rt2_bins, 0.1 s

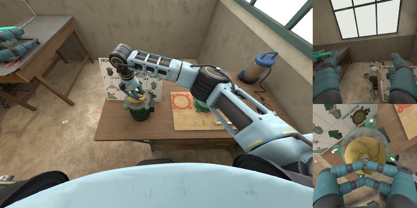R 466 90 233, 0 0 -100, -63 -77 0, 3, tips 19 -9 109, 19 10 109, -19 5 107, -19 -4 107. L 478 426 527, 100 4 -7, 3 -99 -14, 112, tips 19 66 131, 19 -66 131, -19 -66 131, -19 66 131. Base. Camera 124 -4 675, 53 -4 -85, -8 -100 0

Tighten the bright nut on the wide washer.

0 131 129 128 128 128 87 255 128 128 128 128 128 128 128 128 128 128 128 128 128 128 128 128 128 128 0 128 128 128 128 128 128 128 128 128 128 128 128 128 128 128
